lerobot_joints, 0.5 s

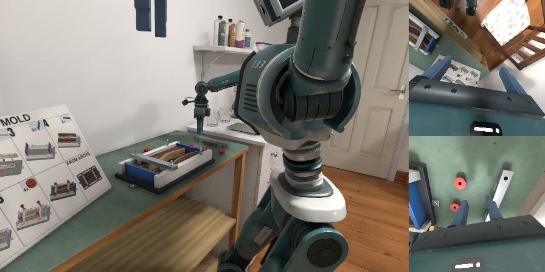R joints 69 103 -88 108 -91 71 11, 285 -526 918, 0 1 -100, -11 -99 -1, 40. L joints -11 136 47 101 -38 103 -138, 332 252 1308, 0 0 -100, 0 100 0, 110. Torso joints 430. Base. Camera 223 721 1262, 3 -96 -28, -100 -4 4
{"right_j1.pos": 69.1, "right_j2.pos": 103.3, "right_j3.pos": -88.1, "right_j4.pos": 108.5, "right_j5.pos": -90.7, "right_j6.pos": 71.1, "right_j7.pos": 11.5, "right_grip.pos": 36, "left_j1.pos": -10.9, "left_j2.pos": 136.1, "left_j3.pos": 46.9, "left_j4.pos": 100.6, "left_j5.pos": -38.3, "left_j6.pos": 103.3, "left_j7.pos": -138.5, "left_grip.pos": 100, "t1.pos": 430.3, "forward.pos": 0.0, "left.pos": 0.0, "turn_left.pos": 0.0}

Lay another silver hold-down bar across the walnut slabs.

{"right_j1.pos": 65.8, "right_j2.pos": 103.9, "right_j3.pos": -92.1, "right_j4.pos": 98.6, "right_j5.pos": -87.9, "right_j6.pos": 63.8, "right_j7.pos": 23.0, "right_grip.pos": 36, "left_j1.pos": -10.9, "left_j2.pos": 136.1, "left_j3.pos": 46.9, "left_j4.pos": 100.6, "left_j5.pos": -38.4, "left_j6.pos": 103.4, "left_j7.pos": -138.5, "left_grip.pos": 100, "t1.pos": 430.3, "forward.pos": 0.0, "left.pos": 0.0, "turn_left.pos": 0.0}
